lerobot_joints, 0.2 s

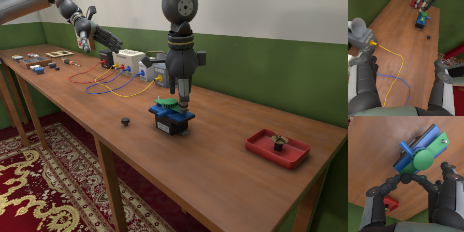R joints 113 35 -112 108 -71 14 103, 524 -148 97, 6 9 -99, 51 85 10, 19, tips 0 -20 144, 23 80 144, 0 17 146, -23 78 145. L joints 20 81 -5 108 -69 37 147, 485 319 190, 24 -77 -59, -93 -37 9, 126, tips 0 76 145, 23 -74 147, 0 -74 147, -23 -74 147. Torso joints 613. Base. Camera 198 -605 335, 49 75 -44, 82 -56 -5
{"right_j1.pos": 113.3, "right_j2.pos": 35.1, "right_j3.pos": -112.0, "right_j4.pos": 107.6, "right_j5.pos": -70.6, "right_j6.pos": 13.9, "right_j7.pos": 103.1, "right_grip.pos": 15, "right_thumb_x.pos": 0.0, "right_thumb_y.pos": -19.5, "right_thumb_z.pos": 143.9, "right_index_x.pos": 23.0, "right_index_y.pos": 80.2, "right_index_z.pos": 144.2, "right_middle_x.pos": 0.0, "right_middle_y.pos": 17.0, "right_middle_z.pos": 146.0, "right_ring_x.pos": -23.0, "right_ring_y.pos": 78.0, "right_ring_z.pos": 144.9, "left_j1.pos": 19.9, "left_j2.pos": 81.3, "left_j3.pos": -4.6, "left_j4.pos": 108.5, "left_j5.pos": -68.6, "left_j6.pos": 36.8, "left_j7.pos": 147.4, "left_grip.pos": 100, "left_thumb_x.pos": 0.0, "left_thumb_y.pos": 75.8, "left_thumb_z.pos": 144.9, "left_index_x.pos": 23.0, "left_index_y.pos": -74.1, "left_index_z.pos": 146.5, "left_middle_x.pos": 0.0, "left_middle_y.pos": -74.1, "left_middle_z.pos": 146.5, "left_ring_x.pos": -23.0, "left_ring_y.pos": -74.1, "left_ring_z.pos": 146.5, "t1.pos": 612.5, "forward.pos": 0.0, "left.pos": 0.0, "turn_left.pos": 0.0}

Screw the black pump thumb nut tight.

{"right_j1.pos": 114.3, "right_j2.pos": 34.6, "right_j3.pos": -112.9, "right_j4.pos": 109.0, "right_j5.pos": -70.2, "right_j6.pos": 11.8, "right_j7.pos": 130.6, "right_grip.pos": 3, "right_thumb_x.pos": 0.0, "right_thumb_y.pos": -5.5, "right_thumb_z.pos": 138.9, "right_index_x.pos": 23.0, "right_index_y.pos": 77.8, "right_index_z.pos": 144.9, "right_middle_x.pos": 0.0, "right_middle_y.pos": -6.0, "right_middle_z.pos": 136.0, "right_ring_x.pos": -23.0, "right_ring_y.pos": 78.7, "right_ring_z.pos": 144.4, "left_j1.pos": 19.8, "left_j2.pos": 81.3, "left_j3.pos": -4.5, "left_j4.pos": 108.5, "left_j5.pos": -68.6, "left_j6.pos": 36.7, "left_j7.pos": 147.4, "left_grip.pos": 100, "left_thumb_x.pos": 0.0, "left_thumb_y.pos": 75.8, "left_thumb_z.pos": 144.9, "left_index_x.pos": 23.0, "left_index_y.pos": -74.1, "left_index_z.pos": 146.5, "left_middle_x.pos": 0.0, "left_middle_y.pos": -74.1, "left_middle_z.pos": 146.5, "left_ring_x.pos": -23.0, "left_ring_y.pos": -74.1, "left_ring_z.pos": 146.5, "t1.pos": 613.0, "forward.pos": 0.0, "left.pos": 0.0, "turn_left.pos": 0.0}
